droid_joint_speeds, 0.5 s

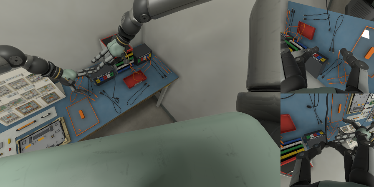R joints 121 19 -126 101 -24 23 69, 549 73 353, 5 55 -83, -44 76 48, 5, tips 0 -13 143, 23 78 145, 0 9 144, -23 84 143. L joints 105 62 -120 105 -48 24 85, 516 240 240, 3 -53 -85, -61 66 -44, 59, tips 0 46 145, 23 -102 129, 0 -31 147, -23 -103 129. Torso joints 888. Base. Camera 120 -11 756, 47 -9 -88, -19 -98 0

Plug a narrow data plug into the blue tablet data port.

[0.33, -0.07, -0.03, 0.19, 0.17, -0.09, -1.06, 1.00, 0.000, 0.000, 0.000, 0.000, 0.000, 0.000, 0.000, 0.000, 0.000, 0.000, 0.000, 0.000, -0.55, -0.28, 0.23, -0.73, 0.16, 0.78, 0.81, 0.71, 0.000, -0.018, -0.001, 0.000, 0.000, 0.000, 0.000, 0.004, -0.001, 0.000, 0.000, 0.000, 0.001, 0.000, 0.000, 0.000]
